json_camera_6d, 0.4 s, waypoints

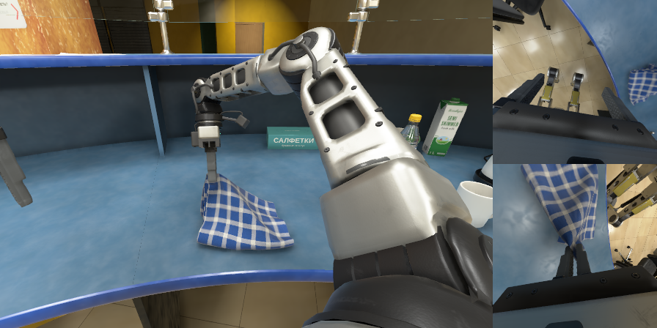R -85 32 559, 4 100 7, 9 6 -99, 8. L -276 54 192, 0 89 46, 58 -37 72, 110. Camera 408, 0 -89 -46
{"right": {"position": [-0.085, 0.032, 0.559], "rotation": [0.995, -0.050, 0.088, 0.091, 0.062, -0.994], "gripper": 0.008}, "left": {"position": [-0.276, 0.054, 0.192], "rotation": [-0.814, -0.268, 0.516, 0.582, -0.374, 0.722], "gripper": 0.110}}

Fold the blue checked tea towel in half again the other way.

{"right": {"position": [-0.111, 0.047, 0.609], "rotation": [0.995, -0.051, 0.084, 0.091, 0.151, -0.984], "gripper": 0.005}, "left": {"position": [-0.276, 0.054, 0.192], "rotation": [-0.814, -0.267, 0.516, 0.582, -0.374, 0.722], "gripper": 0.110}}
